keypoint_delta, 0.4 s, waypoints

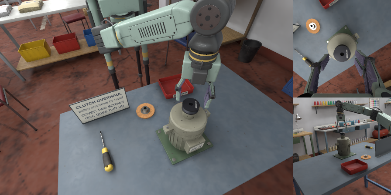R 119 347 305, 0 100 0, 96 0 -27, 73. Base. Camera 628, -6 74 67, 100 8 0

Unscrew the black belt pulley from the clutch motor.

R500504499504499500495499503 B500500500
